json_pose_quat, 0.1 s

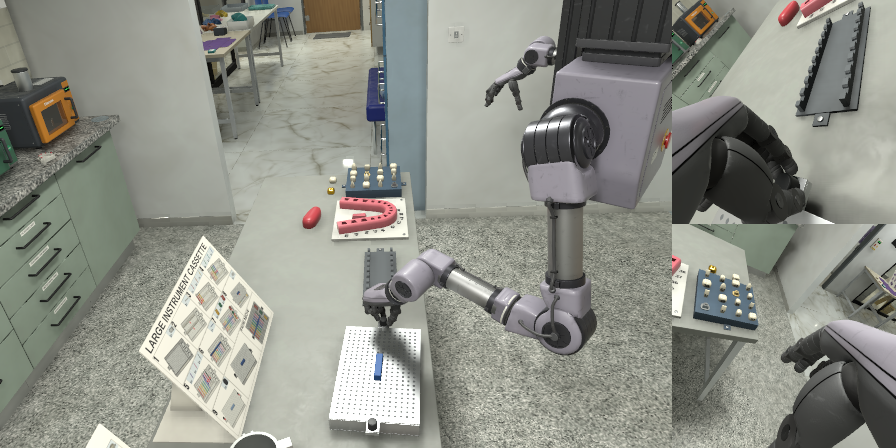R 488 -630 332, 0 0 -100, 100 0 0, 96, tips 15 -12 123, 26 105 124, 5 106 125, -16 106 122, -40 102 103. L 386 282 54, 6 -1 -100, -96 26 -6, 15, tips 16 -31 124, 21 -59 125, 5 -63 126, -12 -43 55, -28 -40 51. Base. Camera -224 1136 946, 57 -65 -50, -78 -62 -8
{"right": {"position": [0.488, -0.630, 0.332], "rotation": [0.000, 0.707, 0.707, 0.000], "gripper": 0.096, "thumb": [0.015, -0.012, 0.123], "index": [0.026, 0.105, 0.124], "middle": [0.005, 0.106, 0.125], "ring": [-0.016, 0.106, 0.122], "little": [-0.040, 0.102, 0.103]}, "left": {"position": [0.386, 0.282, 0.054], "rotation": [0.022, -0.610, 0.792, -0.023], "gripper": 0.015, "thumb": [0.016, -0.031, 0.124], "index": [0.021, -0.059, 0.125], "middle": [0.005, -0.063, 0.126], "ring": [-0.012, -0.043, 0.055], "little": [-0.028, -0.040, 0.051]}, "base": [0.000, 0.000, 0.000]}

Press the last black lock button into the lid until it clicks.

{"left": {"position": [0.385, 0.282, 0.074], "rotation": [0.019, -0.610, 0.792, -0.021], "gripper": 0.031, "thumb": [0.016, -0.024, 0.124], "index": [0.023, -0.071, 0.125], "middle": [0.005, -0.069, 0.126], "ring": [-0.012, -0.040, 0.062], "little": [-0.027, -0.038, 0.057]}}
